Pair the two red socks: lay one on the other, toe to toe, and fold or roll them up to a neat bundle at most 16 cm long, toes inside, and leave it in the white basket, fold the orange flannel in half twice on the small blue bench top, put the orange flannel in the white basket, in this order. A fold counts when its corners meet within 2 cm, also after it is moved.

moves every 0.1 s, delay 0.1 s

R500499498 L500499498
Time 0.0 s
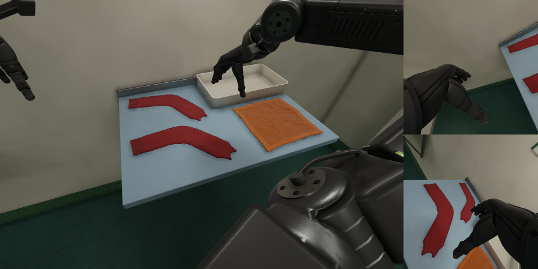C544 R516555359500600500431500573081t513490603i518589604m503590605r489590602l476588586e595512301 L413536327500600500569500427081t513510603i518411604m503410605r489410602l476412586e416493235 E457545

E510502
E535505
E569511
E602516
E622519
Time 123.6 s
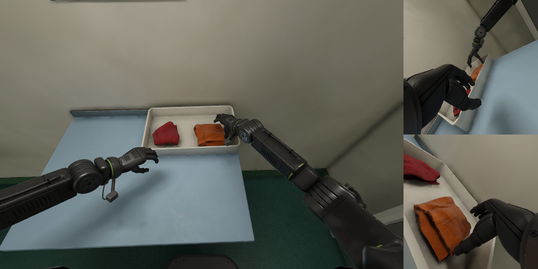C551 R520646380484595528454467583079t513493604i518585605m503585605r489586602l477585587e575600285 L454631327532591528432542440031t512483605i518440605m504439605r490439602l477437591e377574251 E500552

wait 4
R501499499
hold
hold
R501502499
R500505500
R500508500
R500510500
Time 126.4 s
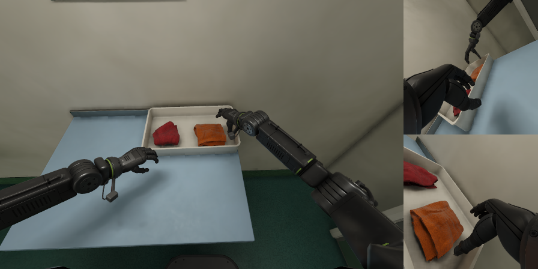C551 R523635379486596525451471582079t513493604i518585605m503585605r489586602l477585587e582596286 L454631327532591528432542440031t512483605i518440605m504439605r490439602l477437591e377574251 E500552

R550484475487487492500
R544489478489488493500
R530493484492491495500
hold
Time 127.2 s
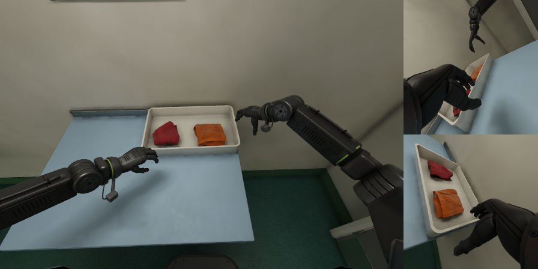C551 R543627369494600506434491575079t513493604i518585605m503585605r489586602l477585587e597584285 L454631327532591528432542440031t512483605i518440605m504439605r490439602l477437591e376574251 E500552

Lt513494500i500491501m500496501r500499500
Lt534479494i501472497m500482503r499489502l499496500
Lt542462481i503456488m500453496r498468499l496485498
Lt530450468i504454478m500442483r497454489l493475493
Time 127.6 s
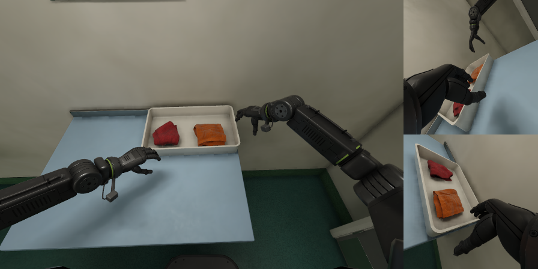C551 R543627369494600506434491575079t513493604i518585605m503585605r489586602l477585587e597584285 L454631327532591528432542440035t537471603i519420605m503426608r489431604l476435591e376574251 E500552

Lt501449462i503472483m500456479r497455480l492470486
Lt488466475r498472482l495478486
Lt491487490i501495495m500496496r499493494
Lt496498500i501500500m500508507r500501500l499495495
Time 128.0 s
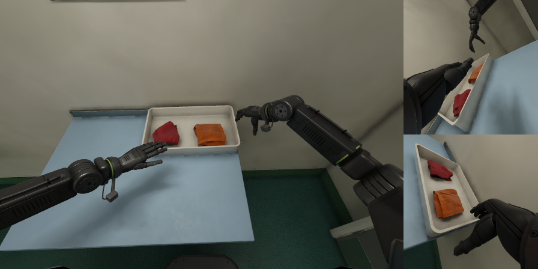C551 R542627369494600506434491575079t513493604i518585605m503585605r489586602l477585587e597584285 L454631327532591528432542440025t551416564i522384586m503373588r486381585l468402578e376574251 E500552

Lt496506509i502507506m500546519r501521513l500502501
Lt490512513i502518514m501583499r504564509l505535511
Lt483516512i501521514m501577462r505582476l512565494
Lt483513507m500543451r504558450l513558467
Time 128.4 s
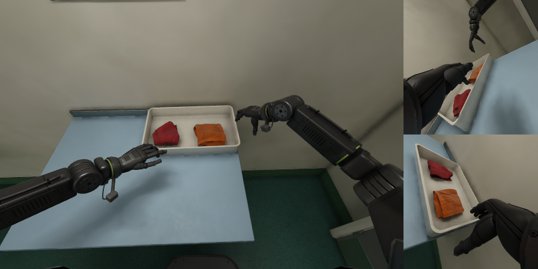C551 R542627369494600506434491575079t513493604i518585605m503585605r489586602l477585587e597584285 L454631327531591528432542440000t542423575i524395595m504443601r489430601l470425588e376574251 E500552

Li500509505l513528462
Lt495502500l504504475
Lt499502501m500500494
R498499500 L501499500500501500500t500502500i500501500r500500498
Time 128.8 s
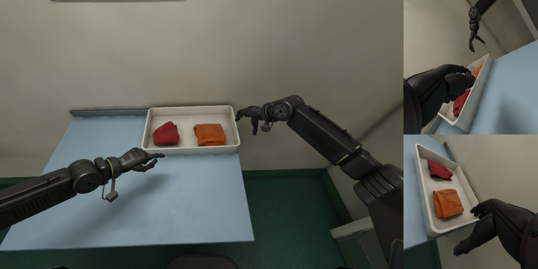C551 R542627369494600506434491575079t513493604i518585605m503585605r489586602l477585587e597584285 L454631327532591528432542440000t528433579i524407602m504467558r492469551l482469548e376574251 E500552

R487502505501501501500 L505498506499503503500
R472505511502502502500 L510497513497506506500
R455509518503503503500 L516495521495509510500
R444513523504504503500 L521494526493512513500
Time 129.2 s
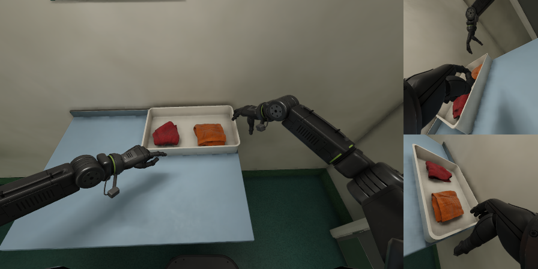C551 R538628372493599507435490576079t513493604i518585605m503585605r489586602l477585587e595585286 L456631329529592525428538442000t528435579i524408602m504467554r492469549l482469546e377574254 E500552

R446524522504504502500 L523493530493513515500
R454535518504504502500 L524492531494514517500
R468542511 L525491531495515517500
R481544506502503501500 L526491530495515518500
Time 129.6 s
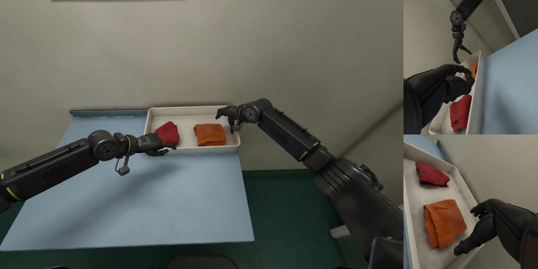C551 R521636378491599511439485578079t513493604i518585605m503585605r489586602l477585587e581590292 L462629338516598514416521451000t528435579i524408602m504467554r492469549l482469546e384578266 E500552

R491539502 L528492530496515518500
R497532500 L529494530497515518500
R499523499 L533497530499515518500
R500516499 L536500530500516518500
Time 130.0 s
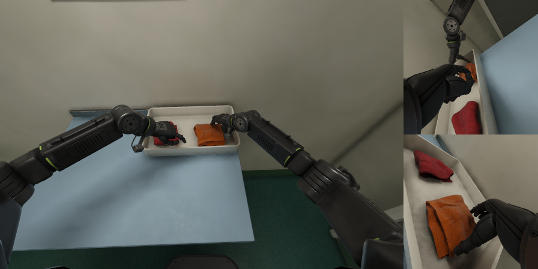C551 R518649380490599512440484579079t513493604i518585605m503585605r489586602l477585587e572594293 L470628348499600508406502466000t528435579i524408602m504467554r492469549l482469546e396580283 E500552

R500511499 L539502529501516518500
R501509499 L540504528502516518500
R500508499 L540513526502516517500
R500508499 L537523523503515516500
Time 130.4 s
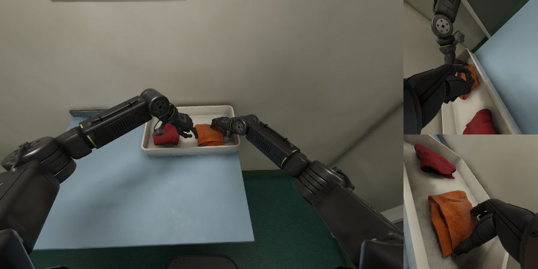C551 R517653380490599512440484579079t513493604i518585605m503585605r489586602l477585587e569595292 L481629358481598510403483483000t528435579i524408602m504467554r492469549l482469546e413578297 E500552

L529536515502511512500e555501517
R500503499 L519544508502507508500
L510545503
L504542500501501502500
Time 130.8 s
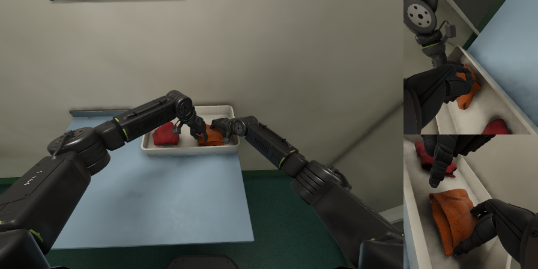C551 R517654380490599512440484579079t513493604i518585605m503585605r489586602l477585587e568595293 L490640364470594515405470495000t528435579i524408602m504467554r492469549l482469546e431578304 E500552

Rt500501500 L501534499
L500526499
L500516499
hold
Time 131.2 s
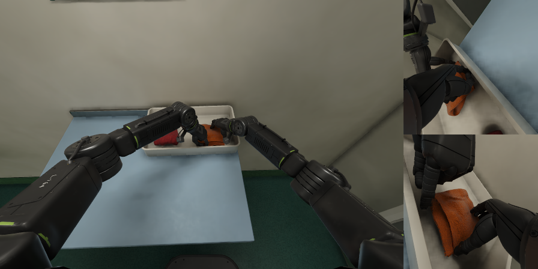C551 R517654380491599512440485579080t513493604i518585605m503585605r489586602l477585587e568595293 L491651364469594515405469495000t528435579i524408602m504467554r492469549l482469546e437582303 E500552

hold
hold
hold
Rt500502501 L499499501504501500500
L499498503507502499500
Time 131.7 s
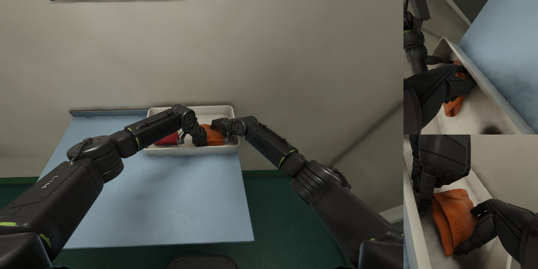C551 R517654380491599512440485579080t513493604i518585605m503585605r489586602l477585587e568595293 L491652364469594515405469495000t528435579i524408602m504467554r492469549l482469546e438583303 E500552

Rt500502500 L499498505510503499500
L498498505511503499500
L498499505511504499500
L499499505512504499500
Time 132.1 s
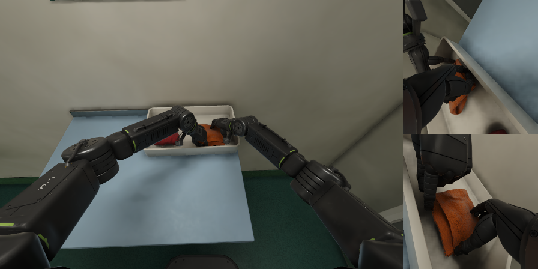C551 R517654380491599512440485579080t513493604i518585605m503585605r489586602l477585587e568595293 L491652366470592526405470494000t528435579i524408602m504467554r492469549l482469546e435584302 E500552

Rt500503501 L499499505512504499500
L499499505511503499500
Rt500505501 L499500504508502499500
L499502503505501500500
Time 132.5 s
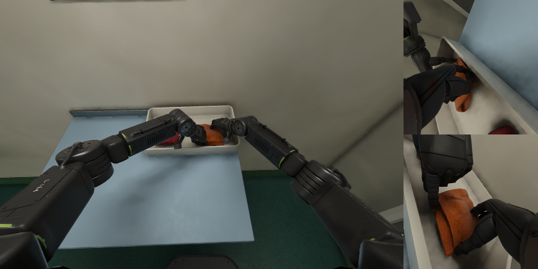C551 R517654380491599512440485579079t513493604i518585605m503585605r489586602l477585587e568595293 L490652369472588538404472495000t528435579i524408602m504467554r492469549l482469546e432585301 E500552

L500504502503501500500
L500505501
L500504500
L499502499501500500500
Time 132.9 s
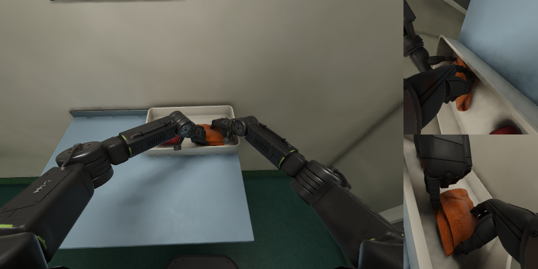C551 R517655380491599512440485579079t513494604i518585605m503585605r489586602l477585587e568595293 L490653370473587542404472495000t528435579i524407602m504467554r492469549l482469546e432585301 E500552

L499501499
hold
Li500501501
hold
L498500500i500502501
L496500499
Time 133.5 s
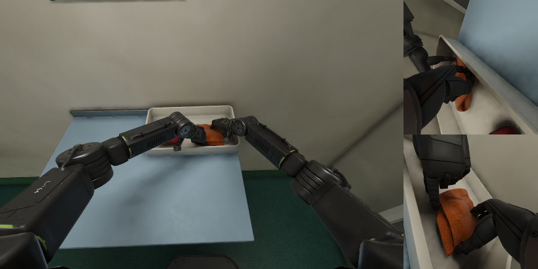C551 R517655380491599512440485579079t513494604i518585605m503585605r489586602l477585587e568595293 L490653370473586542404473495000t528435579i524407602m504467554r492469549l482469546e431586300 E500552

Ri500499500 L493500499
L491500498499500500500
L491500498i500503501
L490500498i500503501
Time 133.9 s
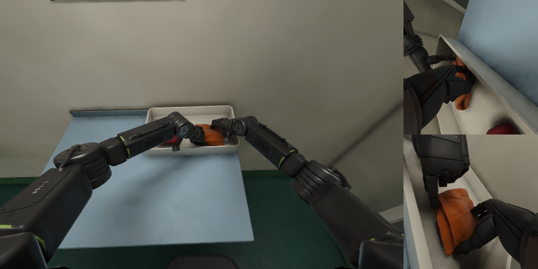C551 R517655380491599512440485579078t513494604i518585605m503585605r489586602l477585587e568595293 L489653369473587542404473495000t528435579i524406602m504467554r492469549l482469546e430586300 E500552

L491500498
L491499498i500502500
L492499497i500500499
L492499497499499500500i500499499
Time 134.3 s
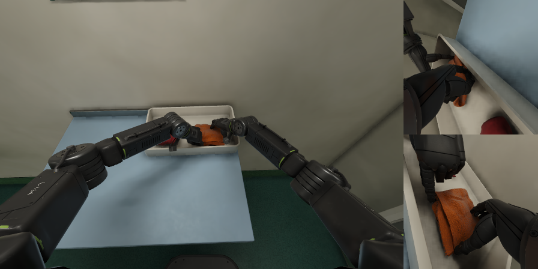C551 R517655380491599512440485579079t513494604i518585605m503585605r489586602l477585587e568595293 L486653369473587542404473495000t528435579i524409603m504467554r492469549l482469546e428586299 E500552

L493499498i500498500
hold
Ri499500500 L498499499
hold
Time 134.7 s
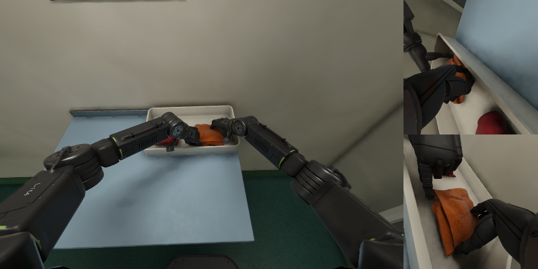C551 R517655380491599512440485579079t513494604i518585605m503585605r489586602l477585587e568595293 L484653368473587541404473494000t528435579i524407602m504467554r492469549l482469546e426586299 E500552

hold
L500499497496499500500
Ri501500500 L500498494491498500500
Rt501504501 L501497492487497499500
L501497492485496499500
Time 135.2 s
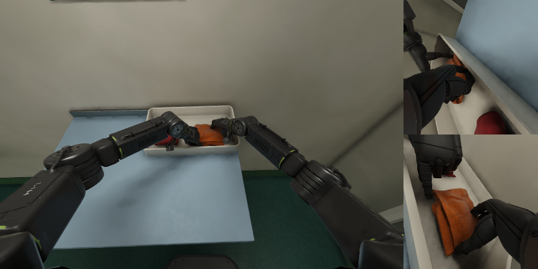C551 R517655380491599512440485579079t512494604i517585605m503585605r489586602l477585587e568595293 L483653368472589537404472494000t528435579i524408602m504467554r492469549l482469546e426585299 E500552

L501497492485496499500
L500495492486495499500
L500484494489496499500
R499499499 L498470496493496498500e492486506
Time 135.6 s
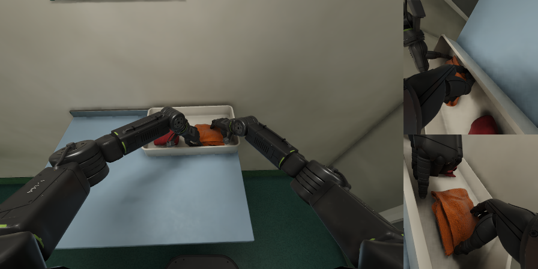C551 R517655380491599512440485579079t513494604i518585605m503585605r489586602l477585587e568595293 L484652365472594521404473495000t528435579i524408602m504467554r492469549l482469546e429584301 E500552

R499493499 L496453497496496496500e481480506
R499484499 L493442496497495494500
R500471499 L487440490497492491500
R501459498t500502500 L481446483497488488500
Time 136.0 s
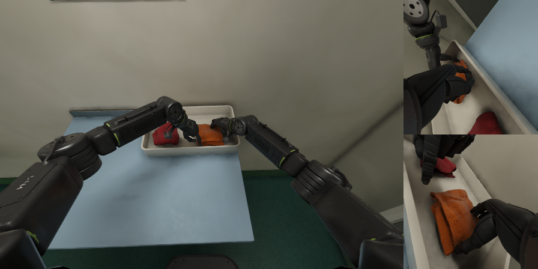C551 R517653380491599512440485579077t513495604i518585605m503585605r489586602l477585587e568595293 L483640363475596514403476492000t528435579i524408602m504467554r492469549l482469546e424579302 E500552

R506449495500499500500t500498500 L474463475497485486500
R513446492499499499500t499496500e529483502 L470480470497483484500
R527453486498497499500 L468492467498482483500
R539464482497497498500 L468497466499481482500
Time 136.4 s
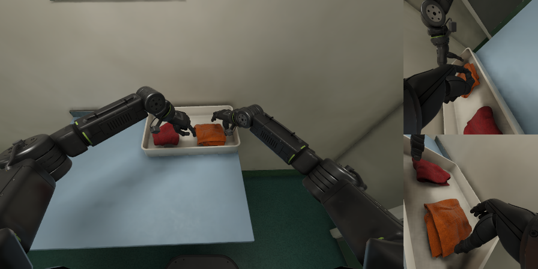C551 R519639379491599512440485579078t513495605i518585605m503585605r489586602l477585587e576592293 L477627357487599508403489478000t528435579i524408602m504467554r492469549l482469546e409576296 E500552

R547477478497496498500 L469499466499482483500
R549484477497496498500 L470500467500483484500
R545489479497496498500 L473500470500485486500
R539492482497497498500 L477500474501487488500
